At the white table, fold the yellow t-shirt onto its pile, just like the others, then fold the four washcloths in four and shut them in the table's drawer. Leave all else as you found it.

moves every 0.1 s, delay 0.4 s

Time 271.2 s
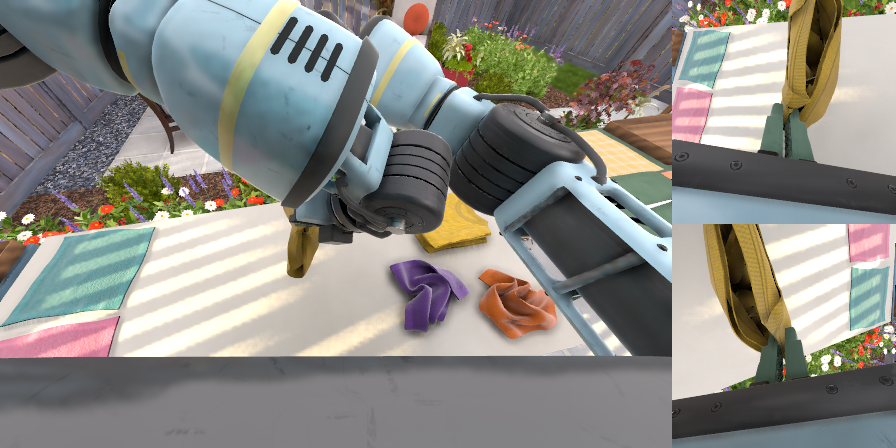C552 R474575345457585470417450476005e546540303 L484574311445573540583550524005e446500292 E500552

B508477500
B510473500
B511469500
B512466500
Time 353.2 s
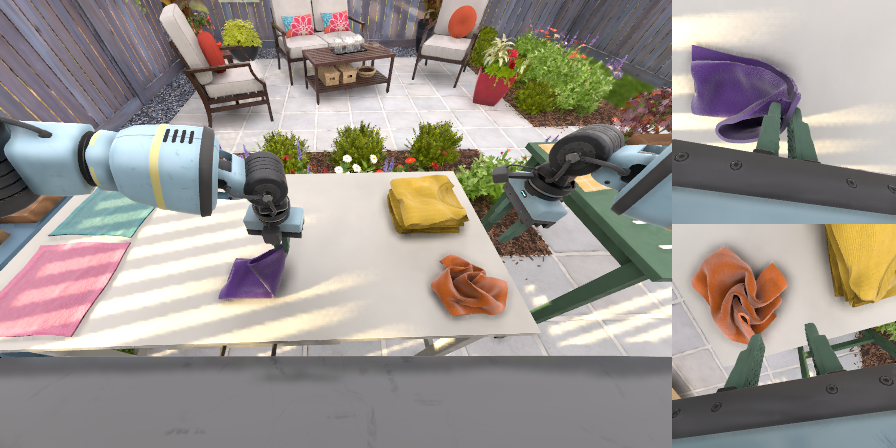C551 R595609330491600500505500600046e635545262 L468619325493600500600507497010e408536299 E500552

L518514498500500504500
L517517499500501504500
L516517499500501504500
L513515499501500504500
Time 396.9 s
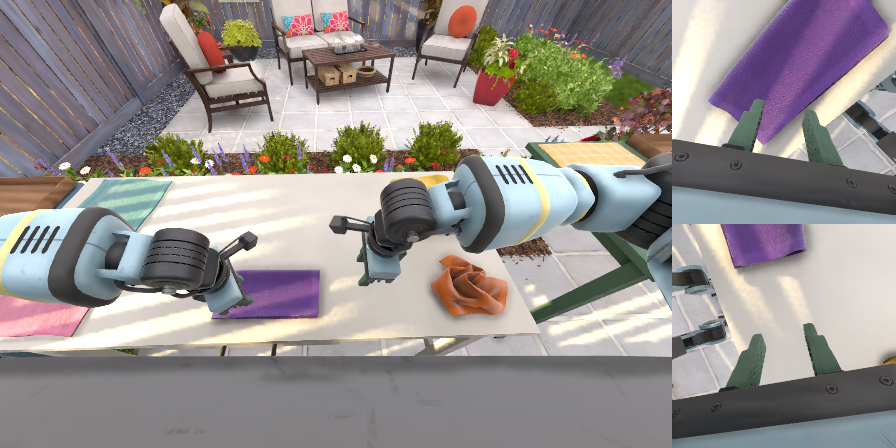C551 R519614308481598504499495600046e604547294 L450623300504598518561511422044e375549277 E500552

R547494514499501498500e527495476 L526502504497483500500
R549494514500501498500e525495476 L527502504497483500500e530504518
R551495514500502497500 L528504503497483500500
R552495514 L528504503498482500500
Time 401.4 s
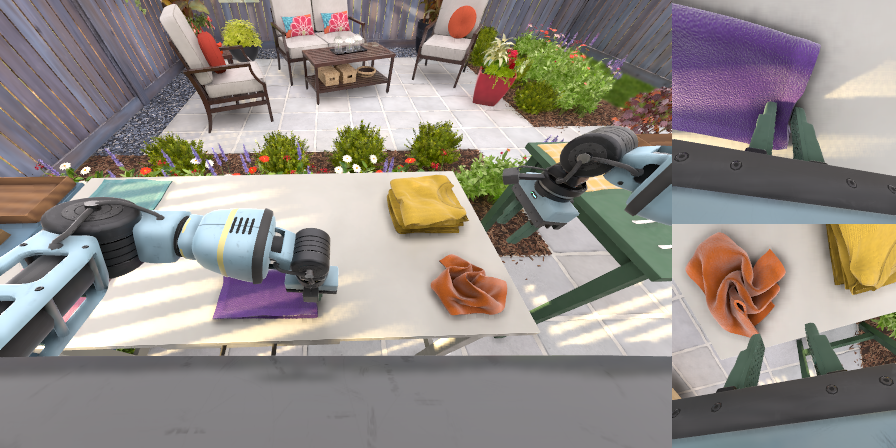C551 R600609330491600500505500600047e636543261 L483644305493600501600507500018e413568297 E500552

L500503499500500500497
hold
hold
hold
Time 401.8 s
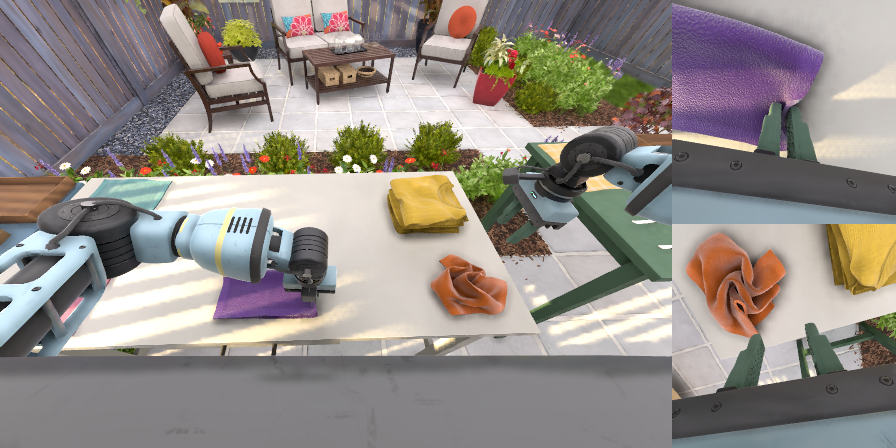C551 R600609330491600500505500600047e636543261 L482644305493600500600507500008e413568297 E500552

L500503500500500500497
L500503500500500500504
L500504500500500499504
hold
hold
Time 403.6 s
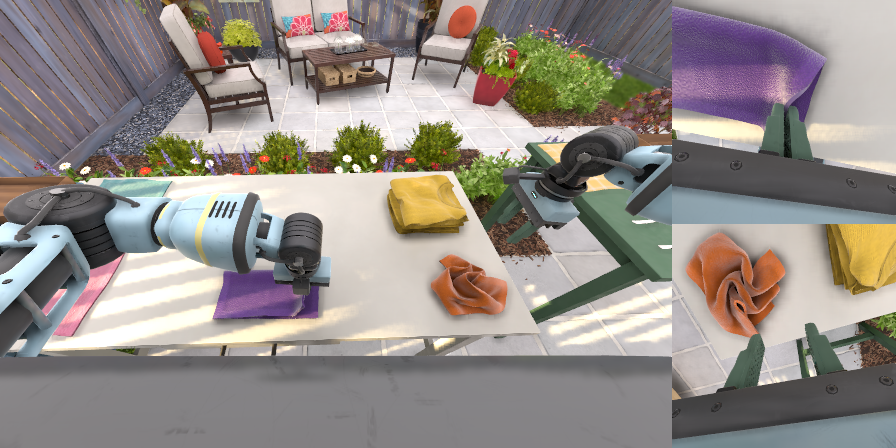C551 R600609330491600500505500600047e636543260 L478632305491600500600509500003e408561297 E500552

L484486500500500496500
L483487500500500496500
L482489500500500497500
L485492500499500498500
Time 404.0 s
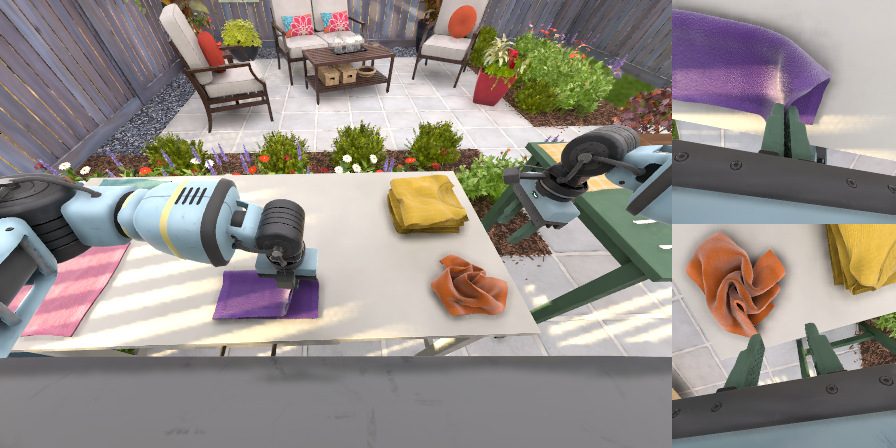C551 R600609330491600500505500600047e636543260 L472624305494600500600506500003e400556295 E500552

L489494500499500498500
L494497500
hold
hold
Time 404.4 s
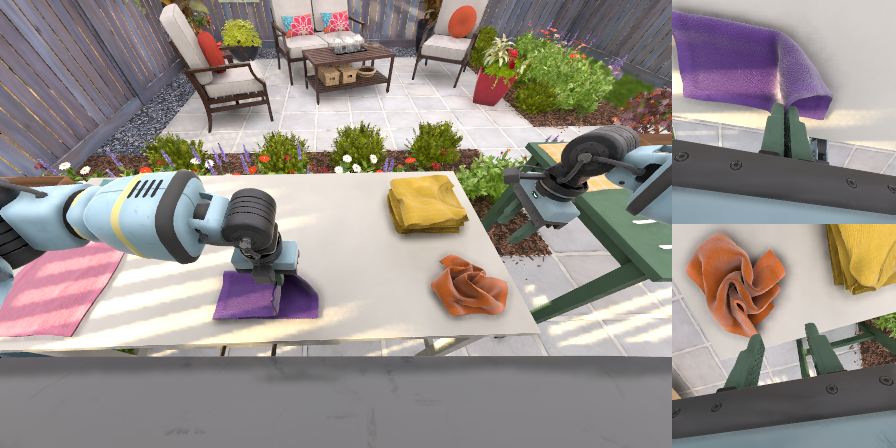C551 R600609330491600500505500600047e636543260 L464619305499600500600501500003e390553290 E500552

hold
hold
hold
hold
L505503500500500501500
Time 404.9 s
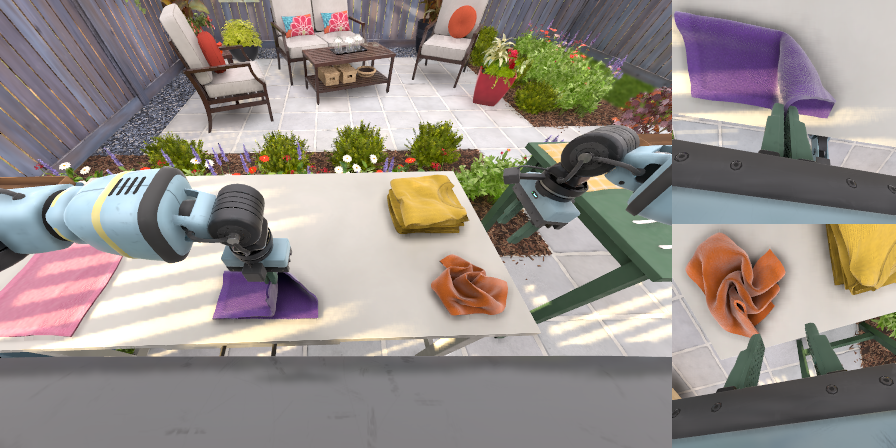C551 R600609330491600500505500600047e636543260 L463619305500600500600500500003e389553289 E500552

L510506500500500503500
L516509500500500504500
L519511500501500505500
L520513499501500506500
L519514500500500506500e531504514
L517515500500500506500
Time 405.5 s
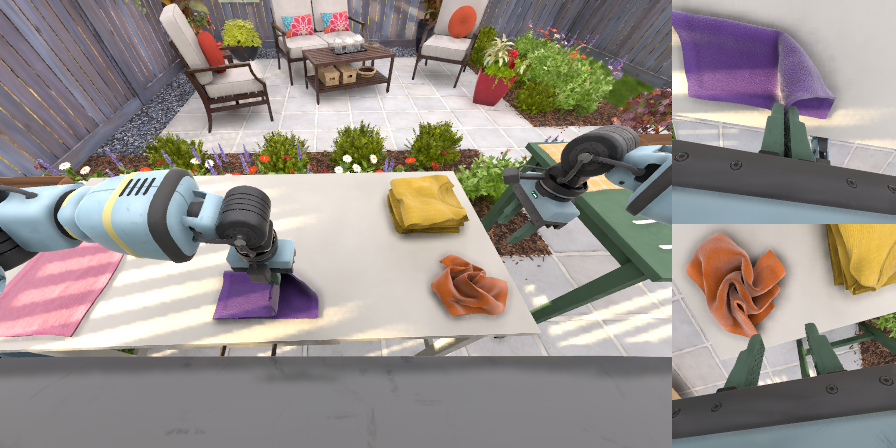C551 R600609330491600500505500600047e636543260 L466620305497600500600503500003e394554292 E500552

L516514500500500506500
L516516500500500506504
L516517500500500505500
L513517500500500505500
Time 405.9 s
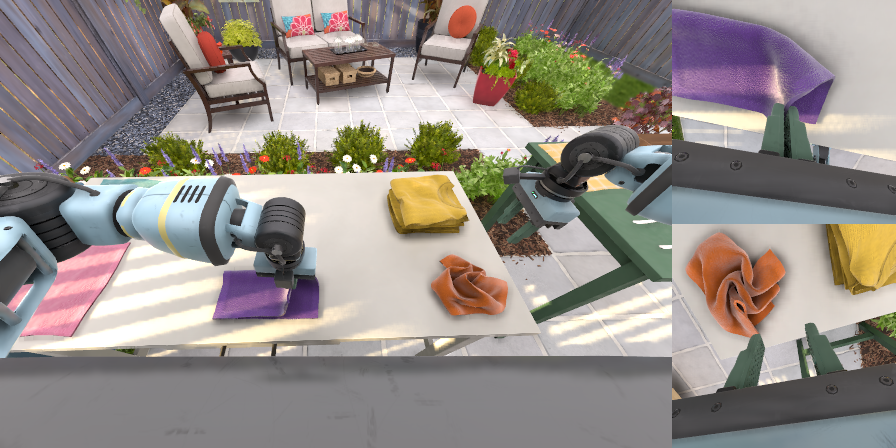C551 R600609330491600500505500600047e636543260 L474626305488599500599512500003e407557298 E500552

L511516500501500505500
L509515500501500504500
L507513500500500503500
L504510500500500502500
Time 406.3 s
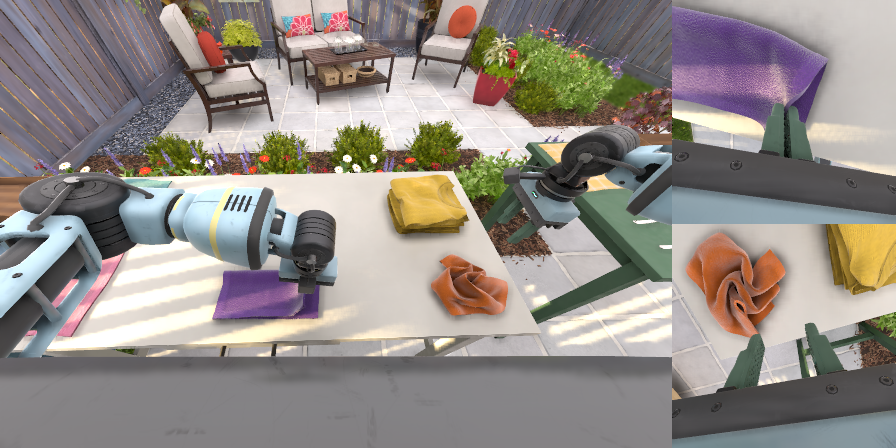C551 R600609330491600500505500600047e636543260 L481633304479598500598521500003e419561301 E500552

L503507500500500502510
L502503500500500501508
L503501500500500500513
L504499500
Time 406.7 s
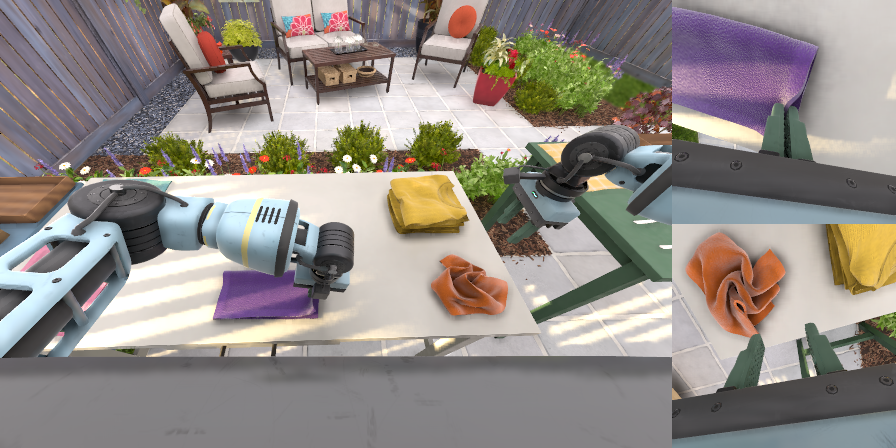C551 R600609330491600500505500600047e636543260 L484639305474596500596526500003e426565301 E500552

L505499500500500500518
L505498500
L505497500500500499512
L506497500
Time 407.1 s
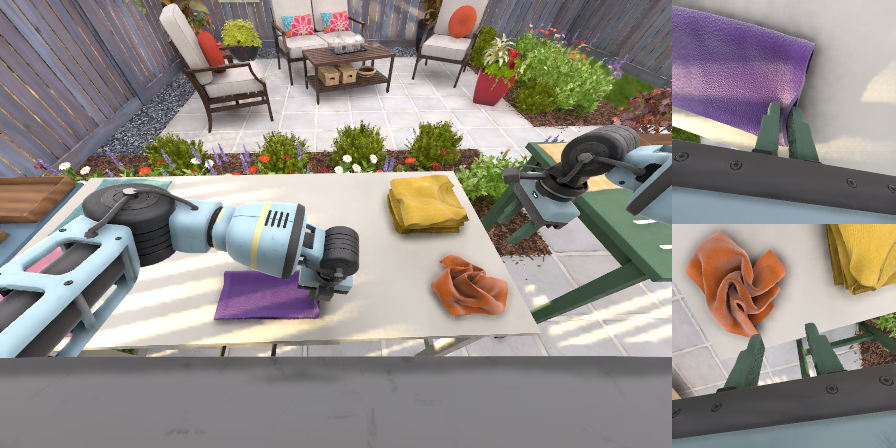C551 R600609330491600500505500600047e636543260 L486641305473596500596527500022e428565301 E500552

L506497500500500499500
L504498500500500499500
L502499500
hold
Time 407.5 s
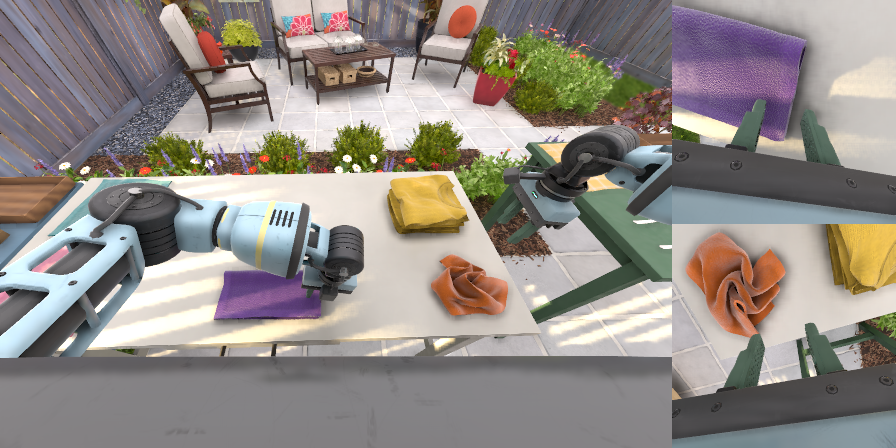C551 R600609330491600500505500600047e636543260 L488640305473596500596527500046e429565301 E500552

hold
hold
L497501500500500498500
L495502500500500495500
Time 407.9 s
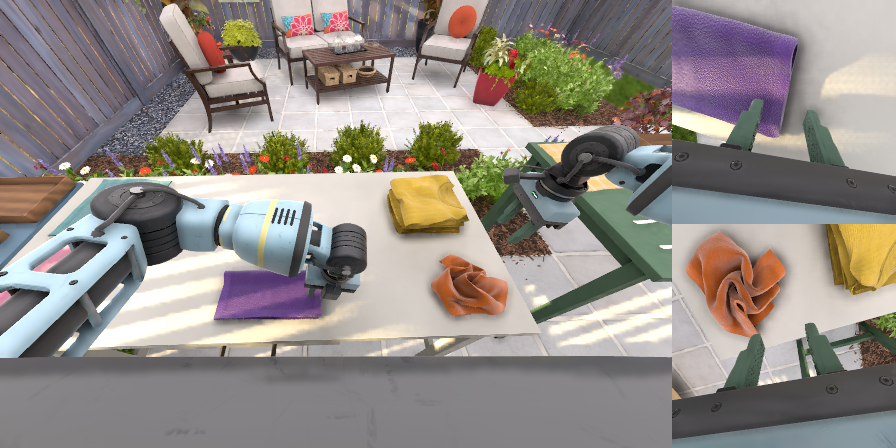C551 R600609330491600500505500600047e636543260 L489639305474597500597526500046e430565301 E500552

L495503500500500493500
L496505500500500493500
L497507500500500495500
L499509500
L500508500500500499500
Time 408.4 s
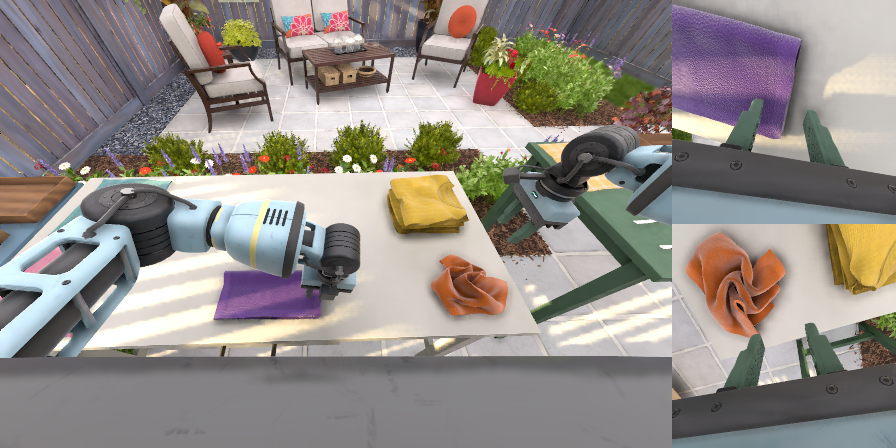C551 R600609330491600500505500600047e636543260 L488640305480598500598520500046e425565300 E500552

L500506500500500499495
L498504500
L496502500500500500494
L495501500500500500495
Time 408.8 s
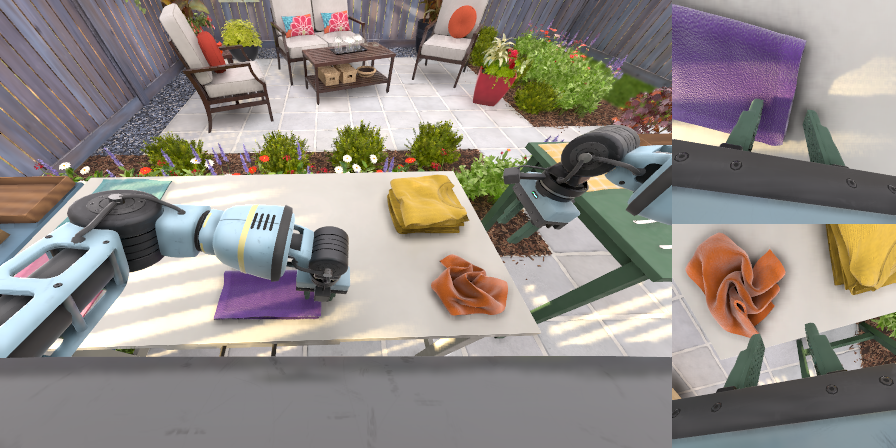C551 R600609330491600500505500600047e636543260 L487643304485599500599515500046e422567299 E500552

L496501500500500500494
L496501500
L497501500500500500495
L497501501
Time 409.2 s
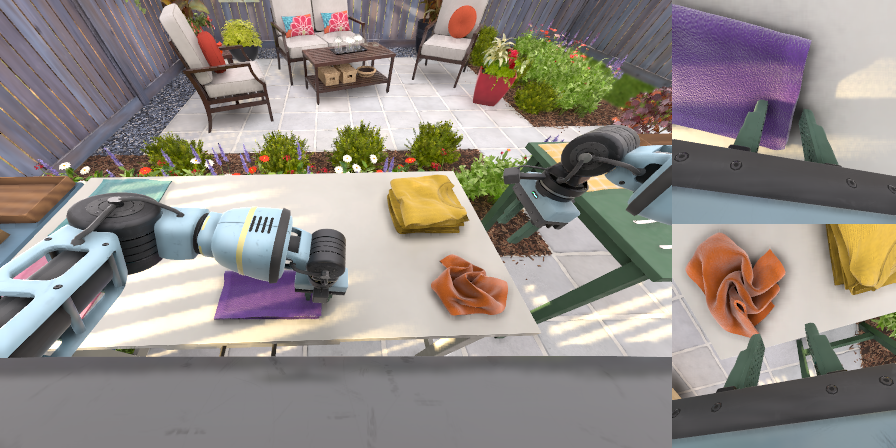C551 R600609330491600500505500600047e636543260 L486644305486599500599514500036e420568299 E500552

L497501501500500500495
L497502500
L497502500500500500494
L496502500
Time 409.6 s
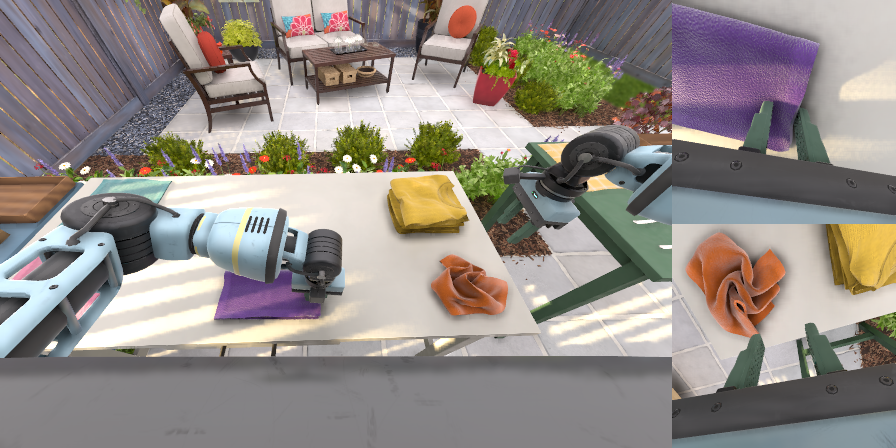C551 R600609330491600500505500600047e636543260 L484644305485599500599515500026e419568299 E500552

L495502500
hold
hold
L499503500499500500494
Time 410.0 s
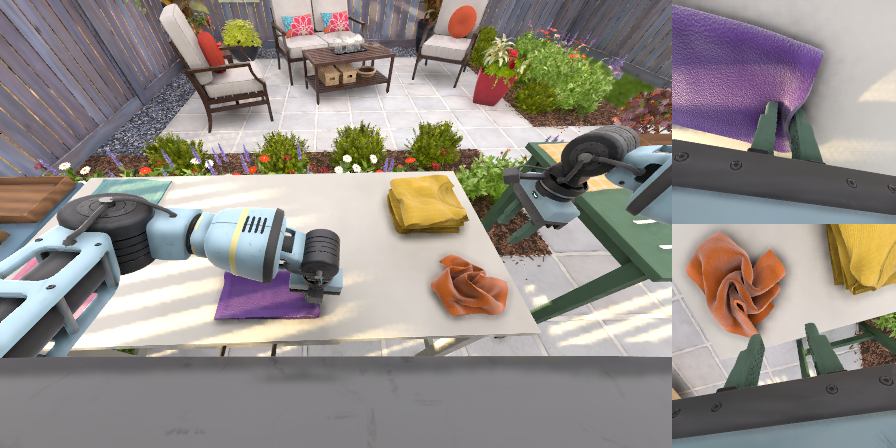C551 R600609330491600500505500600047e636543260 L483644305485599500599515500016e418568299 E500552

hold
L500503500500500500497
hold
L500503500500500500497
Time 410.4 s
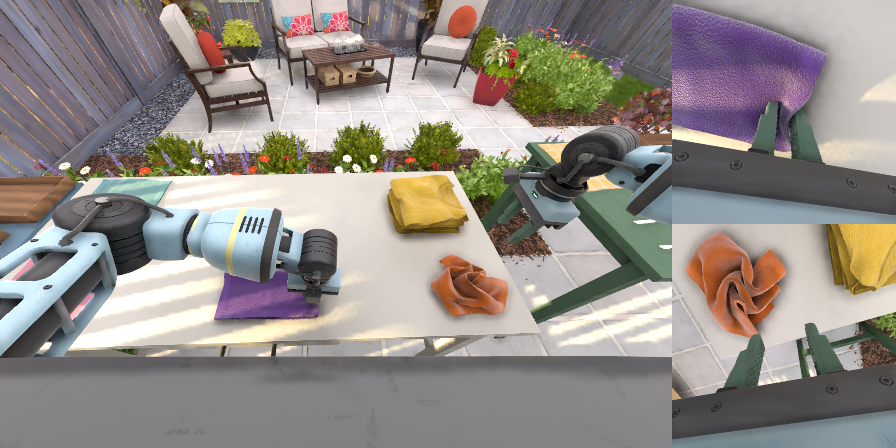C551 R600609330491600500505500600047e636543260 L482644305485599500599515500010e417567299 E500552

hold
hold
hold
hold
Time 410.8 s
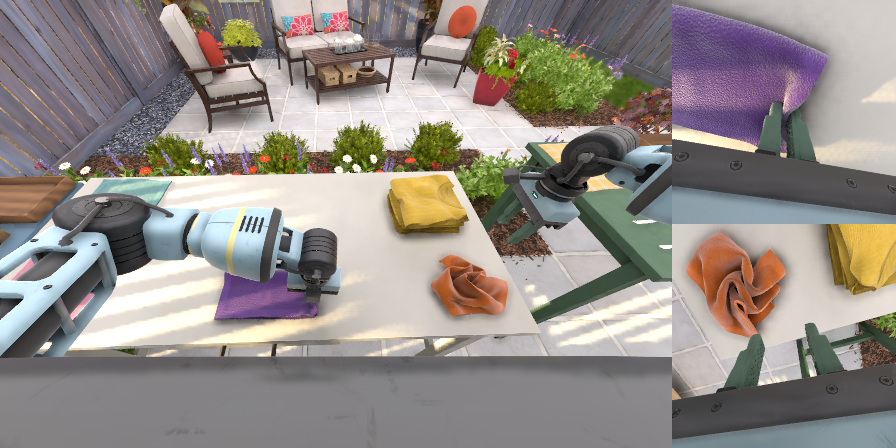C551 R600609330491600500505500600047e636543260 L482644305485599500599515500006e417567299 E500552

hold
L500497500
L498491500
L496484500500500499500
L493478500500500498500e488484501
L490476500500500498500
L489477500500500498500
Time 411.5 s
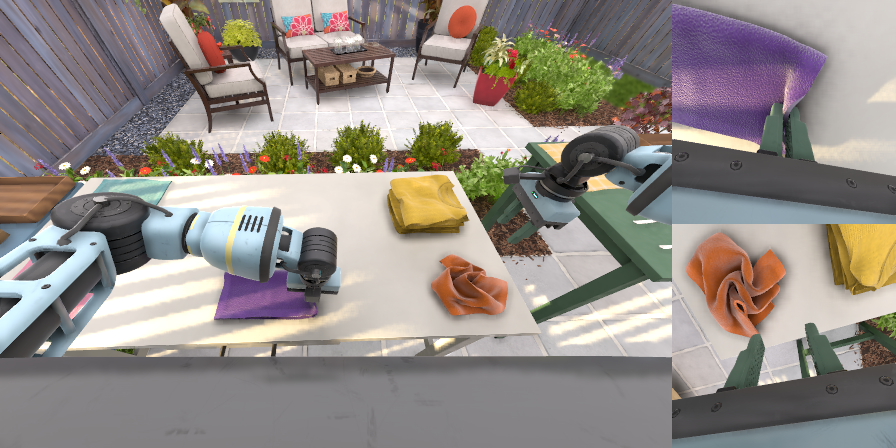C551 R600609330491600500505500600047e636543260 L482642305485599500599515500005e416566298 E500552

L489483500
L491489500500500499500
L496494500
hold
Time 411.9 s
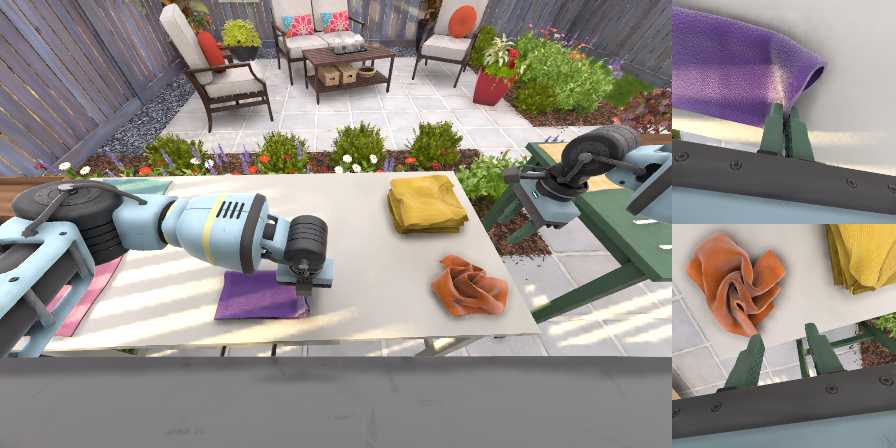C551 R600609330491600500505500600047e636543260 L478632305489599500599511500005e410560298 E500552

L500500500
hold
hold
L497495500500500499500
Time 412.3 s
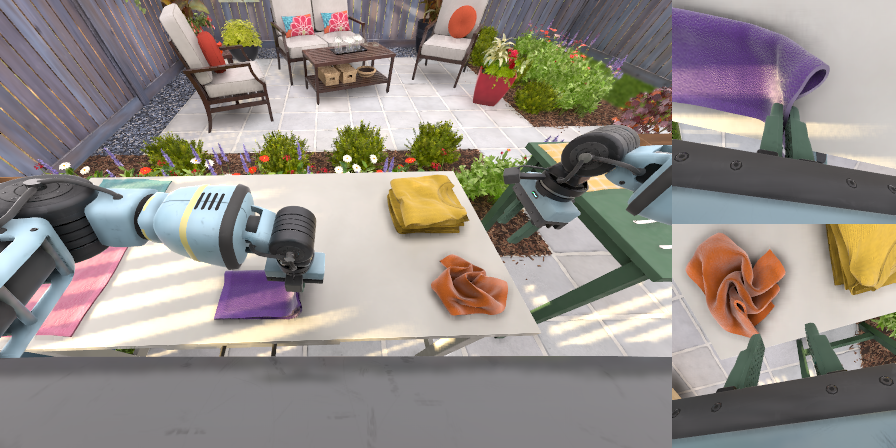C551 R600609330491600500505500600047e636543260 L476629305489599500599511500005e407558298 E500552

L493489500500500498500
L487484500500500497500
L483482499499500496500
L481483499499500495500
L480486499500500495500
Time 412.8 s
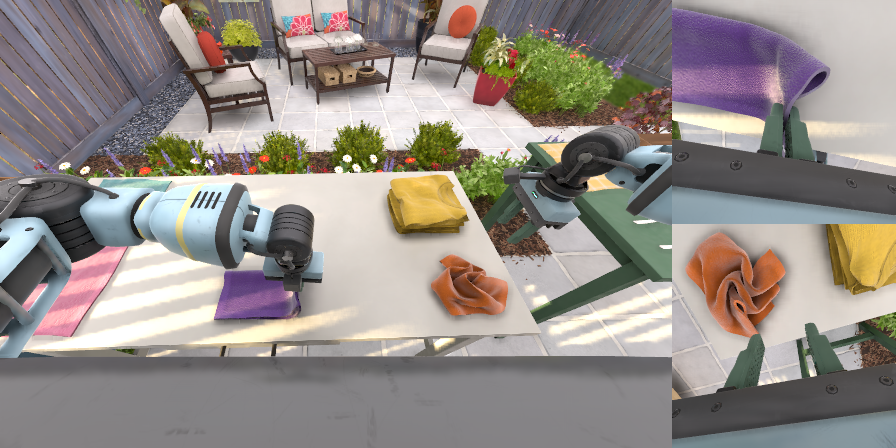C551 R600609330491600500505500600047e636543260 L474627305491600501600509500005e404557297 E500552

L479492499500500495500
L479496500500500494500
L478500500500500493500
L476501500500500492500
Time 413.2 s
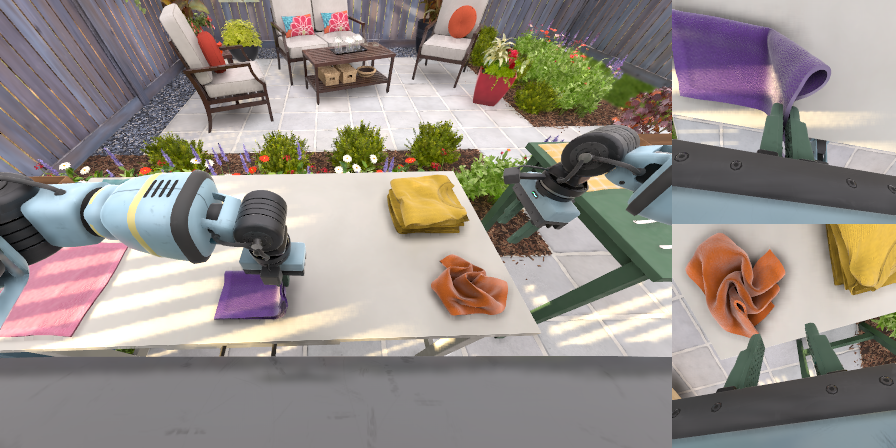C551 R600609330491600500505500600047e636543260 L466620304498600500600502500005e393553291 E500552

L476502500500500491500
L477502500500500491500e473497471
L478504500499500492500
L479505500500500493500
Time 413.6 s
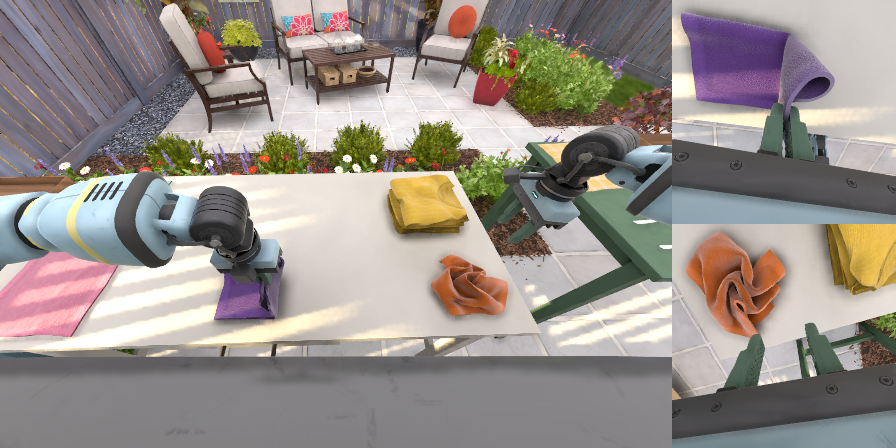C551 R600609330491600500505500600047e636543260 L456619304508600500600492500005e379553281 E500552

L480509500500500493500
L481512500500500493500
L482515500500500493500
L483515501500500493500
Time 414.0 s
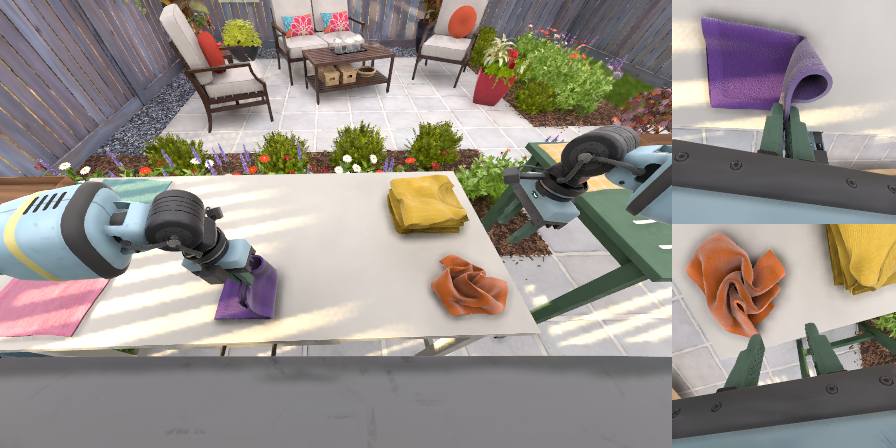C551 R600609330491600500505500600047e636543260 L447621304520598500598480500005e369553269 E500552

L485514500500500494500
L487513500500500495500
L489513500500500496500
L490513500500500497500
